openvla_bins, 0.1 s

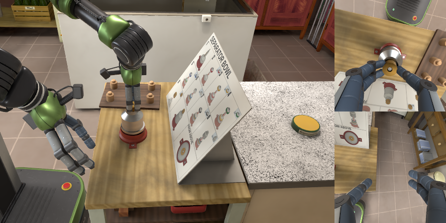R -167 86 601, 55 76 34, 12 33 -94, 79, tips 0 -49 145, 12 48 147, -12 47 147. L -105 -23 880, -4 79 61, -18 -61 77, 21, tips 0 20 145, 12 -19 146, -12 -19 147. Base. Camera 651, 4 -79 -61

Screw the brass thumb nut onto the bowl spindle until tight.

128 128 128 128 128 128 161 128 128 128 128 128 128 128 128 128 128 128 128 126 158 152 14 128 128 128 128 128 128 128 128 128 128 128 128
